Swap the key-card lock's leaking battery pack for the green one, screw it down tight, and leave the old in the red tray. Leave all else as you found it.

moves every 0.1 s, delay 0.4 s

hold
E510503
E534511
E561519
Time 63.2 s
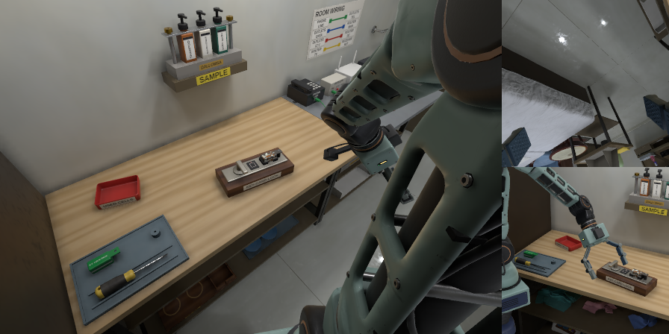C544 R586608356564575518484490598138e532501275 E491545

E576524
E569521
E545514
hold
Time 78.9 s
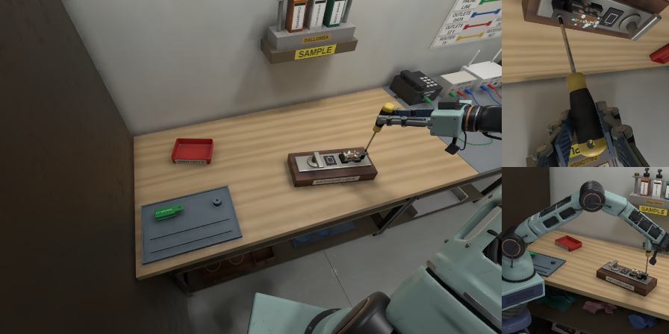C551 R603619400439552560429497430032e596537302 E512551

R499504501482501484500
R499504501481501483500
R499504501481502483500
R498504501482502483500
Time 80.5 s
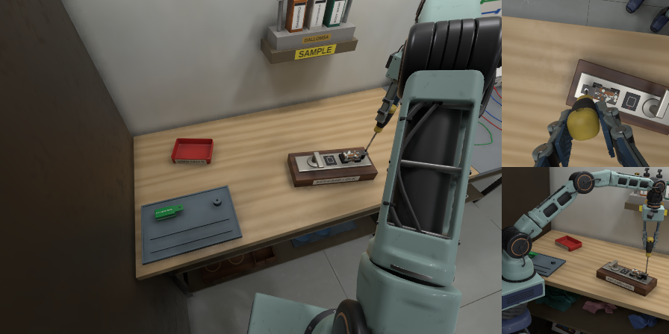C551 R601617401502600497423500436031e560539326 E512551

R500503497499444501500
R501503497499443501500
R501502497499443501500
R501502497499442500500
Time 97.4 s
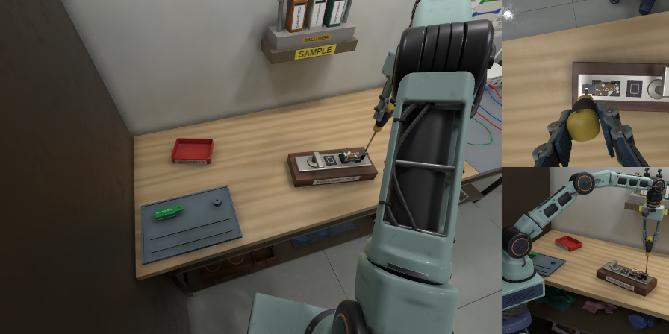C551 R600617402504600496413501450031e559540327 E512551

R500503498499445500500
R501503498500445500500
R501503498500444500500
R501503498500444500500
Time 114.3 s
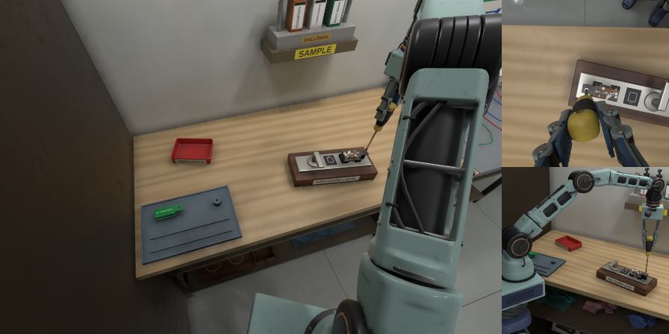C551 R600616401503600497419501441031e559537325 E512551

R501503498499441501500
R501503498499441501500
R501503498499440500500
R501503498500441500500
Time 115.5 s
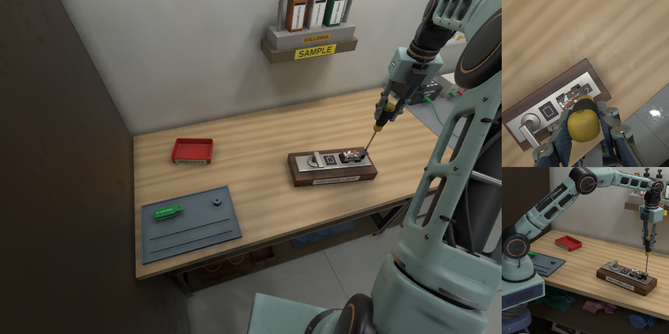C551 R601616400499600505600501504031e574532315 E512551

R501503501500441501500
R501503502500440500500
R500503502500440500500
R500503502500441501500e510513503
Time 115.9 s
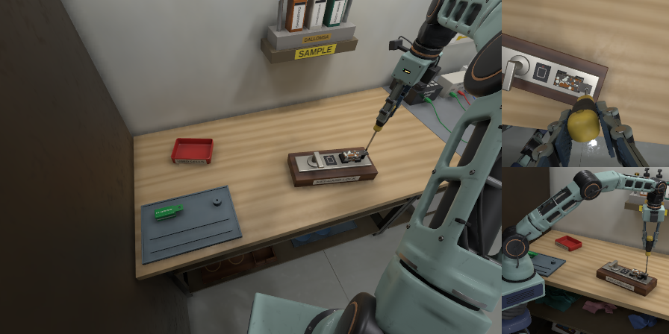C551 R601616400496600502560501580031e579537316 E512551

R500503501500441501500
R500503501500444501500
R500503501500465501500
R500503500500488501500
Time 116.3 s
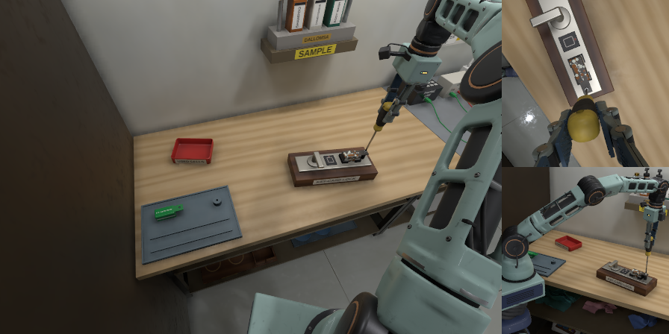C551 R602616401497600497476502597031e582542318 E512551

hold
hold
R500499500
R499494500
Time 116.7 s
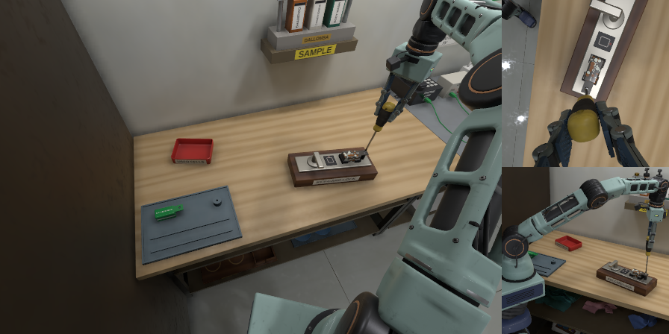C551 R601616401498600496430502572031e583544319 E512551

R493484499500504501500
R485478497500509501500
R472479493501518500500
R459484490501526500500
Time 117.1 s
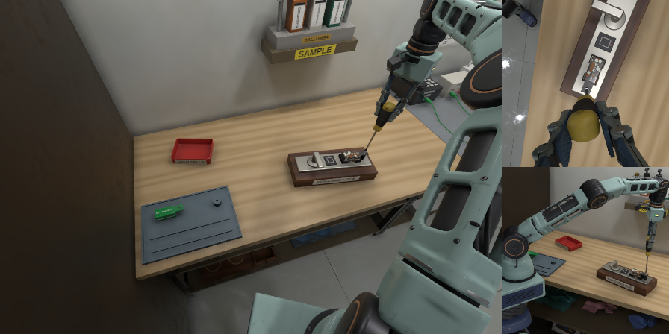C551 R601616401498600496430501571031e583544318 E512551

R450488487500535500500
R446494486500541501500
R446498485500545501500
R448499482499547501500
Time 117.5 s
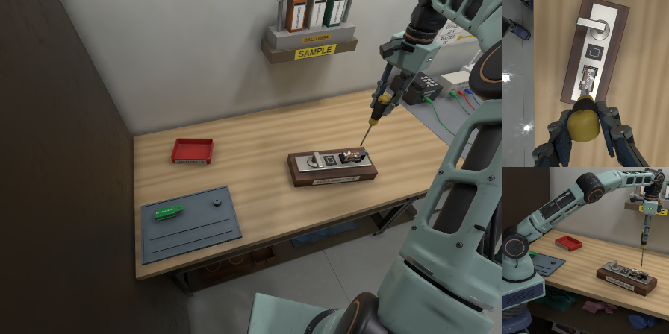C551 R590607399497600498450500587031e579533313 E512551

R448499481499549501500
R450499480499549501500
R451499479500549501500
R451499478500550501500
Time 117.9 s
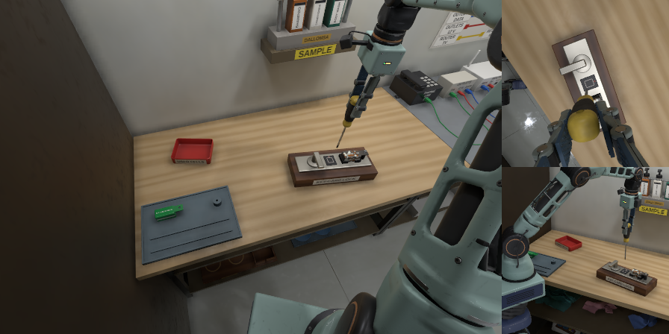C551 R569606392496600501506499600031e570523307 E512551

R452499477500550501500
R453499475500549501500
R453499472501547501500
R453500470503545500500
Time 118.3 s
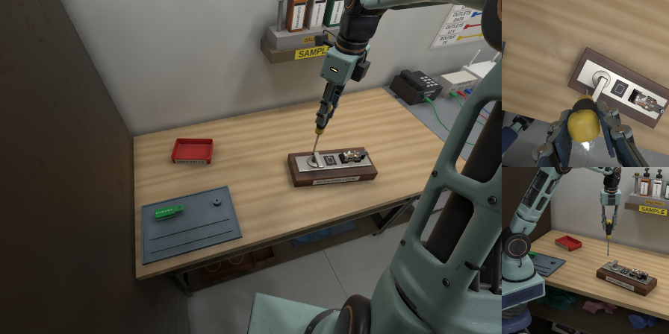C551 R545606382497600504578499562031e553510296 E512551

R453500468506542499500
R454500467507538499500
R454502466508535498500
R453504468508532497500
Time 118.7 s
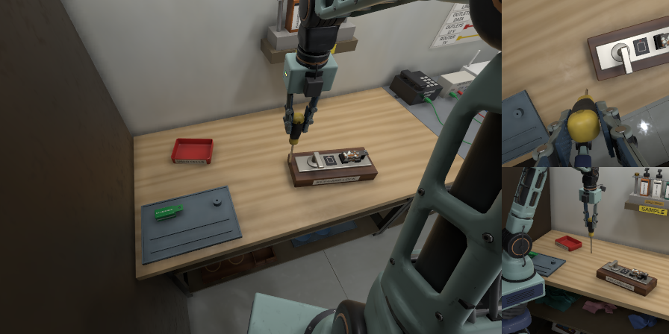C551 R524606369501600508600499495031e541504285 E512551

R452509470507530496500
R454514472506527495500
R453521474505525494500e477511525
R454526476505523494500e470516532
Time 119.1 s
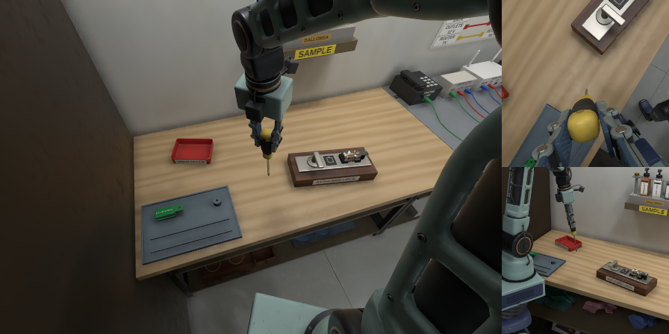C551 R504607355512598518584499445031e534501274 E512551

R455530478504521495500
R456532478504520495500
R460533480503517495500
R466533482502514496500
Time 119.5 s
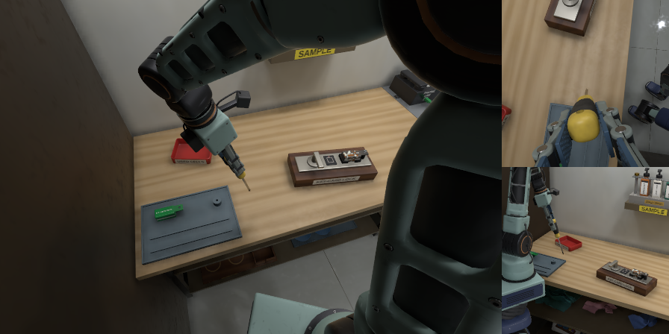C551 R485615343529594519558499418031e523505283 E512551

R476533487502510498500
R485530492501506499500
R491525496500503501500
R493521498500501502500
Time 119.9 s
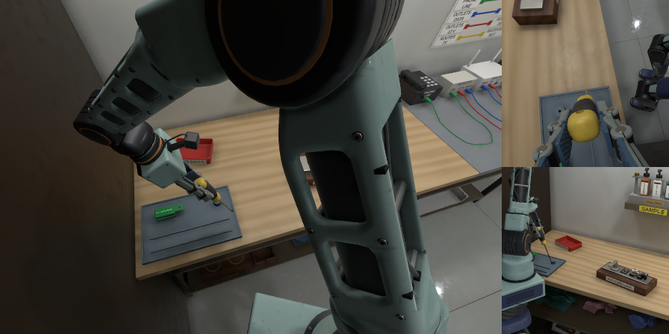C551 R467629334541590514534499406031e504517294 E512551

R489517497499500504500
R484514495498500506500
R479518494498500509500
R476523492497500512500e501506509
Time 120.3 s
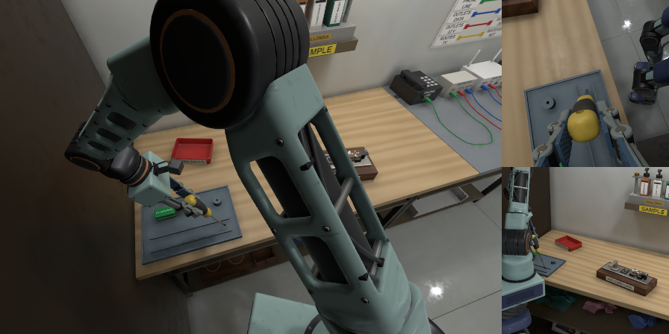C551 R462641332542590512529500404031e496523298 E512551

R479523494496500511500
R480524494496500510500
R481526494497500510500
R484528495498500510500
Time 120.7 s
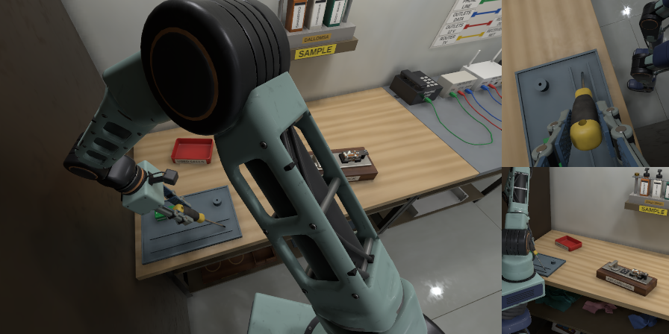C551 R454648329533594510529500404032e494526300 E512551

R488528496498500509500
R491527498498500509500
R493524498498500508500
R496520499498500507500
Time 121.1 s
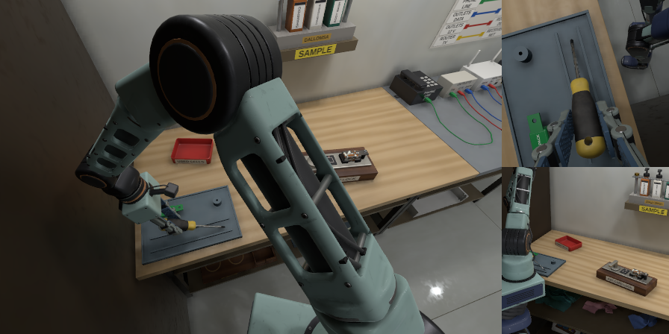C551 R446659327520598506529500404032e493531304 E512551

R497516499498500505500
R499512500499500504500e503506509
R499508500
R500505500500500502500
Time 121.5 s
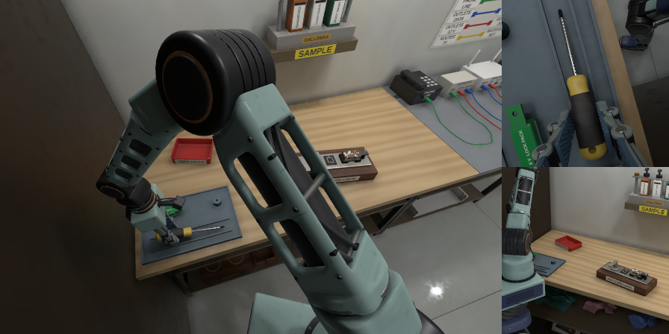C551 R442670326509600503529500404032e492535308 E512551

hold
hold
R500500500499500500515
hold
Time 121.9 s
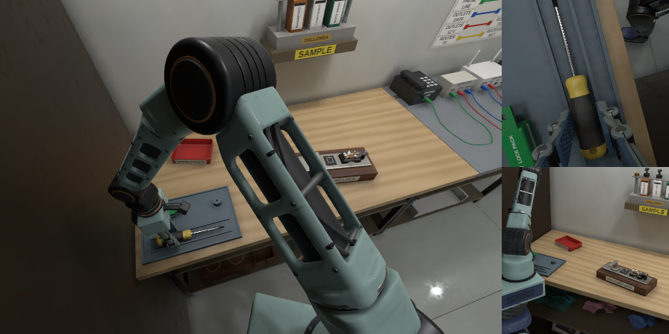C551 R442674326506600502529500404031e492537310 E512551

R500499500
hold
hold
hold
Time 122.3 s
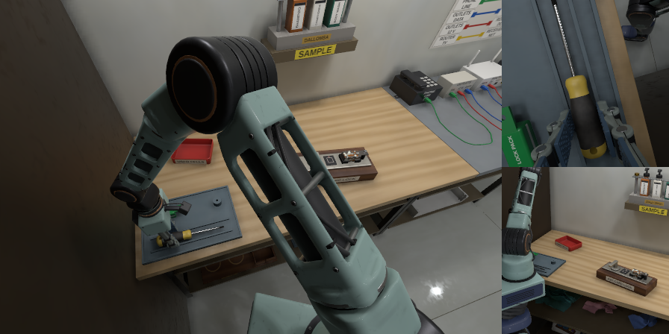C551 R442674326505600501529500404043e493537311 E512551

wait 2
R500496500
R500492500
R502484501
R505477502500499500495
R513469506501498500500
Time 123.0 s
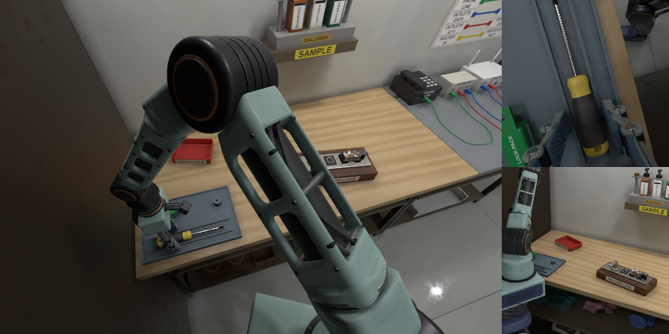C551 R442674326505600501529500404046e493537310 E512551

R522466510500496499488
R531463515500495499500
R539463519500494499493
R544468519501493499500e540478492
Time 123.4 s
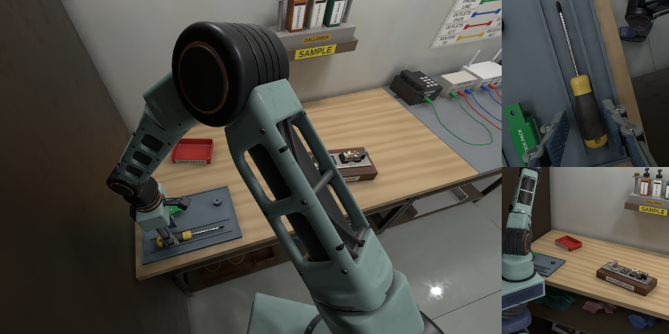C551 R444665327505600502530500405043e499530308 E512551

R547474521501493498500e538482492
R550483524500492498500
R553491525500492498500
R555497525501492498500
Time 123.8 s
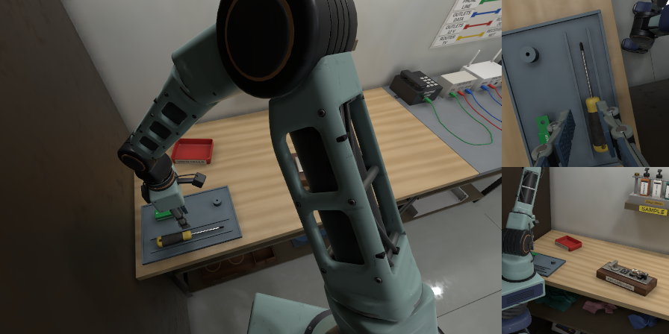C551 R456651332505600503536501407029e510521305 E512551

R555500525501491498500
R556500526501491498500
R556500526502491498500
R555500525502491498500
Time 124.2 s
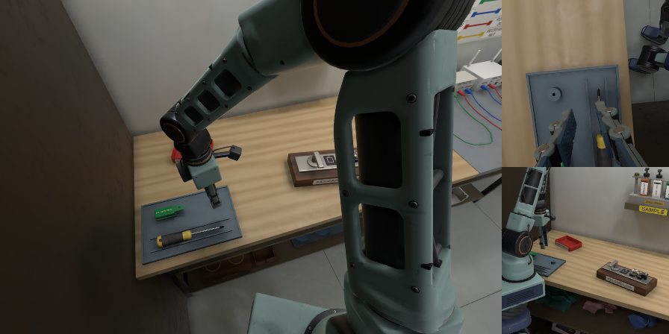C551 R480643344507600505548501412029e529513302 E512551

R556500525501491498500e528501502
R555500526501492499500
R555500526501492499500
R556500525502491498500
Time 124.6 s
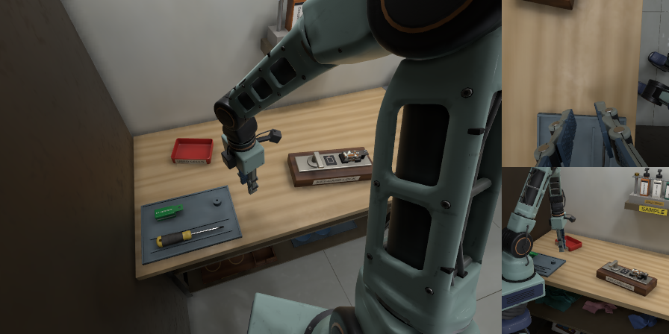C551 R504643355508599508560502420029e540512301 E512551

R555500525502491498500
R555500525501491498500
R556500526501491498500e530511504
R555500526502492498500e530512503
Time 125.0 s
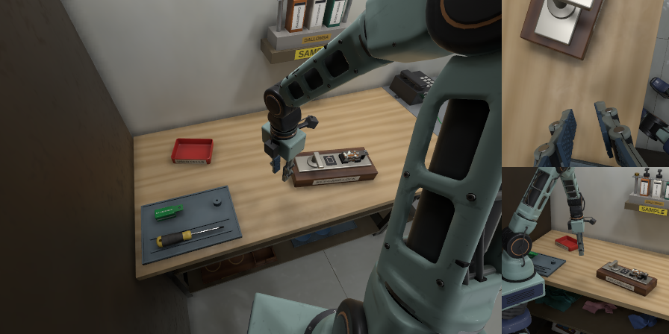C551 R525643365508599510568502427029e549513302 E512551

R555500525502492498500
R555500525502491498500
R556501525502491498500
R555501525502492498500
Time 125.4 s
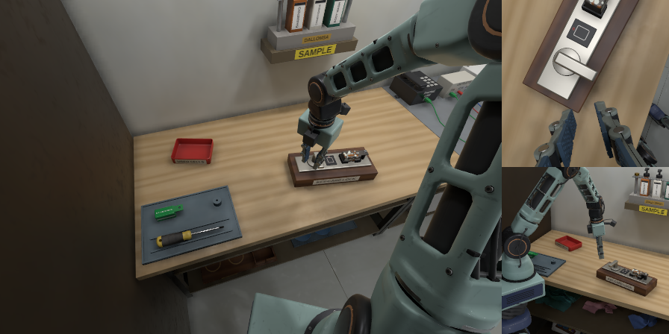C551 R553643378508599513579501439029e565519304 E512551

R555501525502492498500
R551503523501492499500e529525505
R545506521501493499500e526526506
R532511515502495498500
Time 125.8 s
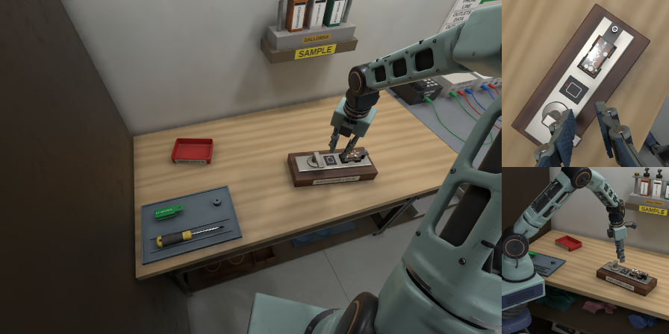C551 R573643388508598516586501448029e574524306 E512551

R521514510502496498500
R510513505501498499500
R504510501
R500505500
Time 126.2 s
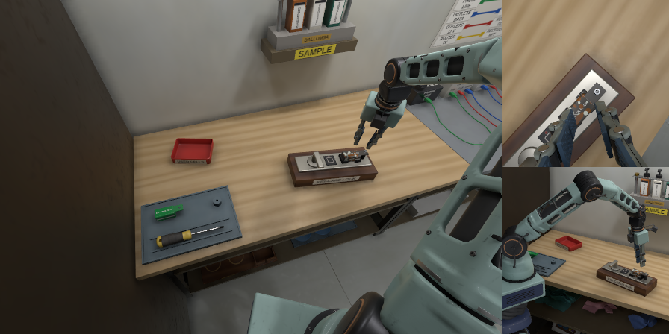C551 R597645399507598518591501459029e588537310 E512551

hold
R499500500
hold
hold
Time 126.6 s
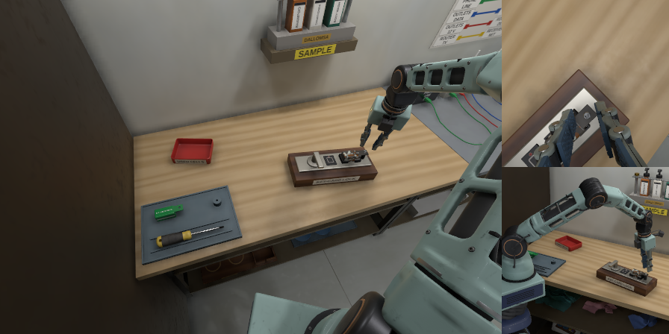C551 R601650401508598519593500462029e589540311 E512551

hold
R500503501500500500496
R500507501500500500492
R500510501
R500510501
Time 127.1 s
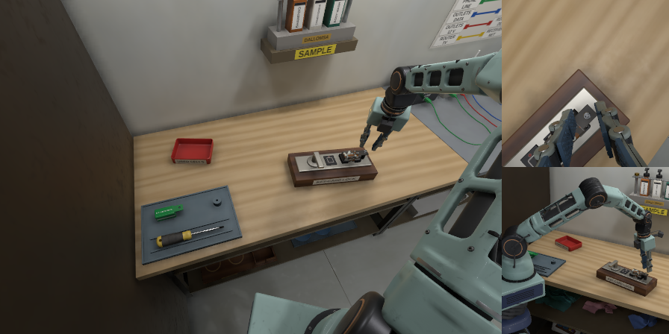C551 R601650401508598519592500462029e589540311 E512551

R500508500
R500505500
R500503500
hold
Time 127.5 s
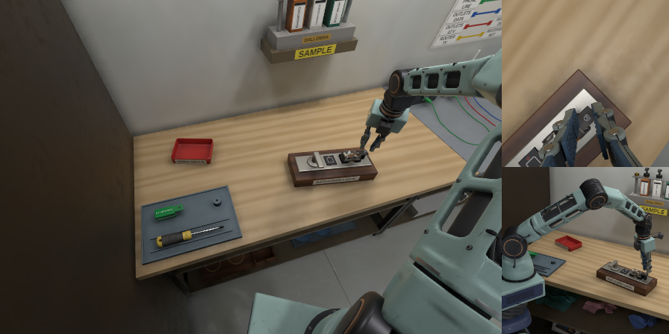C551 R601653402508598519592500462021e589541312 E512551

hold
R500500500500500500479
hold
hold
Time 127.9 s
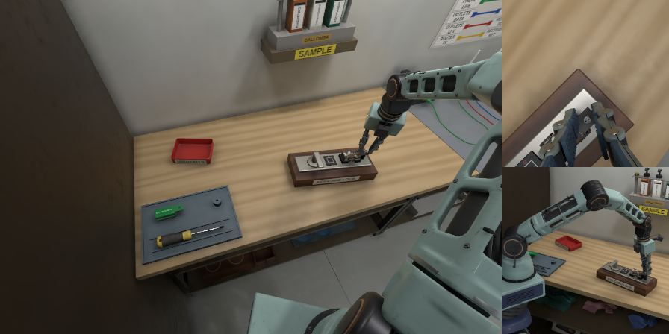C551 R601655402508598519592500462021e590543313 E512551

hold
hold
hold
hold
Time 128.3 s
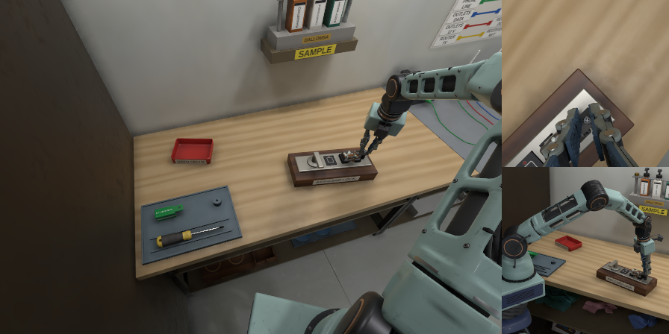C551 R601655402508598519592500462010e590543313 E512551

hold
R500498500
R500496500
R500494500
R500493500
R500493500
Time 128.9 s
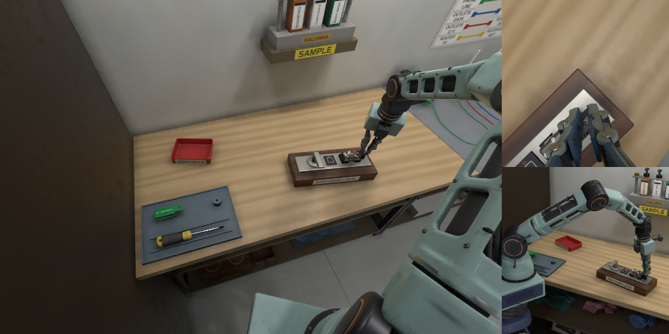C551 R601655402508598519592500462010e590543313 E512551

R500495500
hold
hold
R500500500
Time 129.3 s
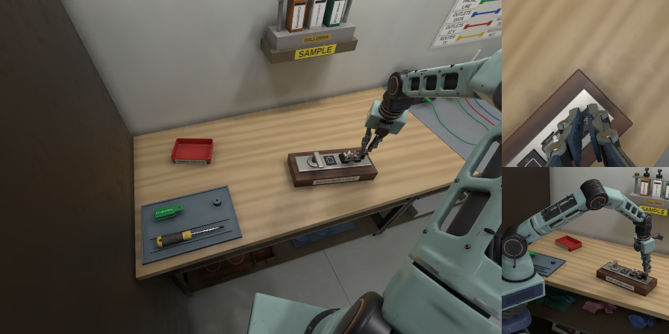C551 R601653402508598519592500462009e589541312 E512551

hold
R499499500
R496496499500499500500
R490492497500498500500
R477487492500495500500
R465484489500493500500
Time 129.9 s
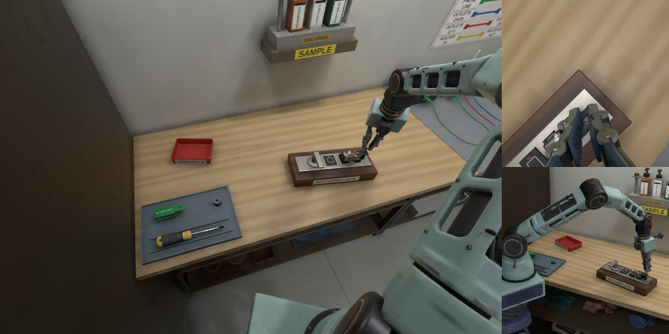C551 R601652402508598519592500462009e589541312 E512551

R456486487499491500500e488480490
R451490485499489500500e488482491
R449493484499489501500
R448493485500489501500
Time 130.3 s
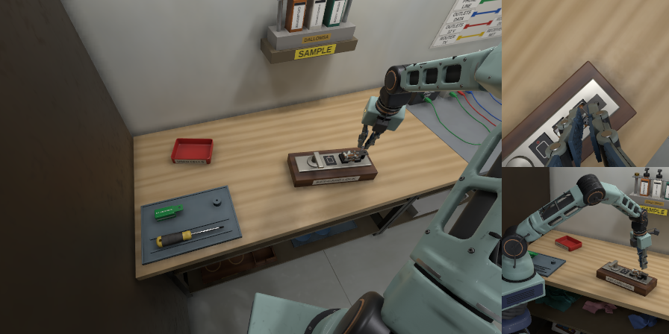C551 R592647399507598520595500468009e586534309 E512551

R449495485499489501500
R448497485499489501500
R449499484499489500500
R449501484500489500500e485492499
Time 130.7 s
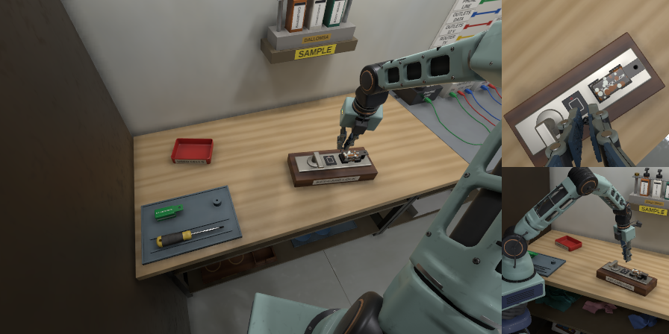C551 R570643392504598521599500484009e579526305 E512551

R448503484500489501500
R450503485500490501500
R449503485500489501500
R448504484500489500500
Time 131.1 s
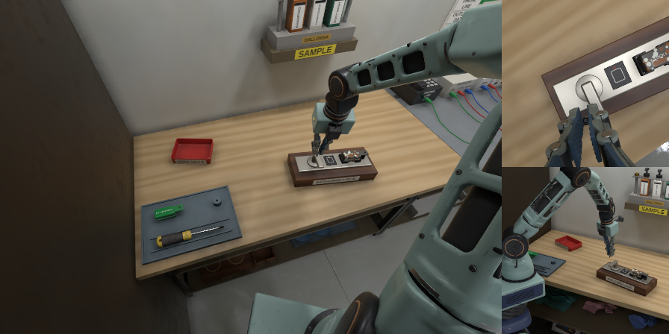C551 R548642384500598521600499501009e571521304 E512551

R449504484499489500500
R449504484499489500500e484501508
R449504484500489501500
R450504484500489501500
